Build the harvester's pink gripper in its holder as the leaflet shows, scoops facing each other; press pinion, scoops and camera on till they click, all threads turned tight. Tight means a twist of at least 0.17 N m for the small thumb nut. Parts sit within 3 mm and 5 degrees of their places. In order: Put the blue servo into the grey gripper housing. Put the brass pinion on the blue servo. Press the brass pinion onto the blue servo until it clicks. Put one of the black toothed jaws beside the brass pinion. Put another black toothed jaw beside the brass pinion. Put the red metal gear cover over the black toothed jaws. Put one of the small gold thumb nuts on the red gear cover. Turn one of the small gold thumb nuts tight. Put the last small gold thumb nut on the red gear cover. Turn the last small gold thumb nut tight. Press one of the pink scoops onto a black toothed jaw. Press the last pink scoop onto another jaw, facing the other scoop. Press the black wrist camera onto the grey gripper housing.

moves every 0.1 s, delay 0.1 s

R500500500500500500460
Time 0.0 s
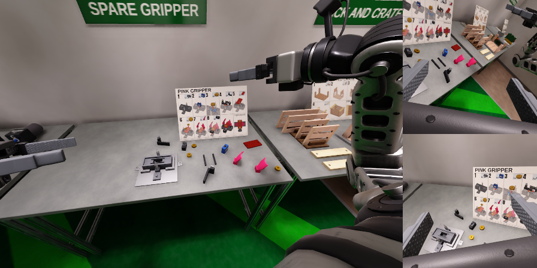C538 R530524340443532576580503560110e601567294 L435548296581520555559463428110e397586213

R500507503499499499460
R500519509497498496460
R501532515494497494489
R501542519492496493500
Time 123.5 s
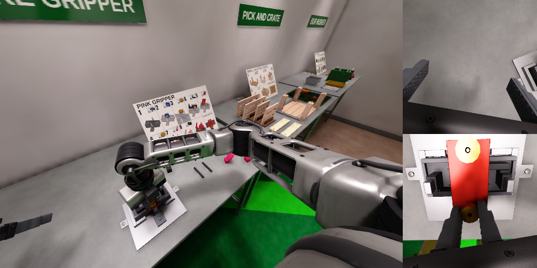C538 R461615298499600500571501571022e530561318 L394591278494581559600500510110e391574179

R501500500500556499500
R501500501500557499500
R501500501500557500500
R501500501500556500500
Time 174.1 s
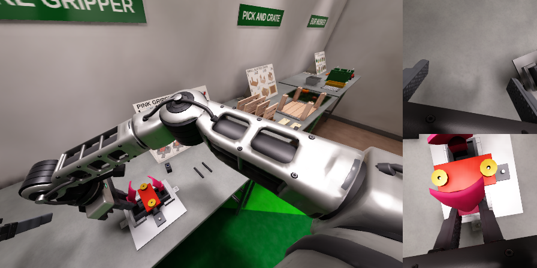C538 R444609297529593524565500424025e495534301 L394591278494581558600500510110e391574179

hold
hold
hold
R500505500
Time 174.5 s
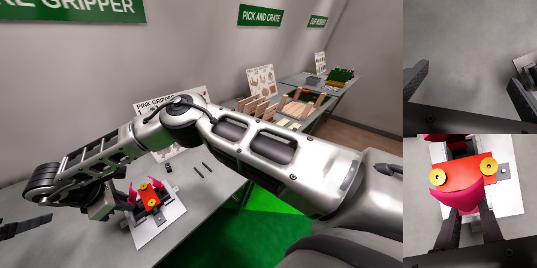C538 R444611297529593524565500424025e494535301 L394591278494581558600500510110e391574179

R500510500
R500512500
R501511500
R501512500
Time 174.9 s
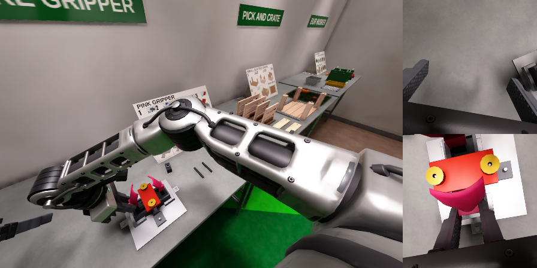C538 R444613297529592525565500424025e494537300 L394591278494581559600500510110e391574180

R501515501
hold
R501513501
R501506500
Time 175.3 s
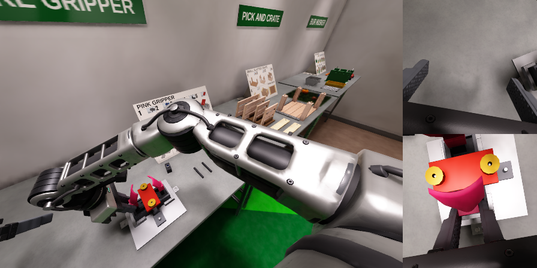C538 R444614297529592526565501424026e493538300 L394591278494581559600500510110e391574180

R500500500
R500497499
R500495499
hold
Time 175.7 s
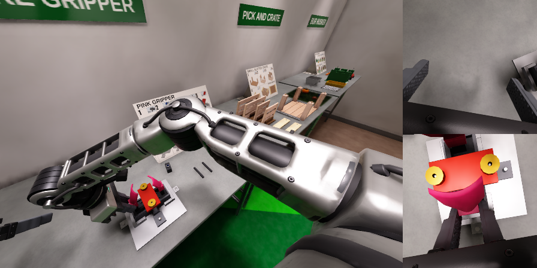C538 R444613297528593524565500424025e494537300 L394591278494581558600500510110e391574179

hold
R500498500
hold
hold
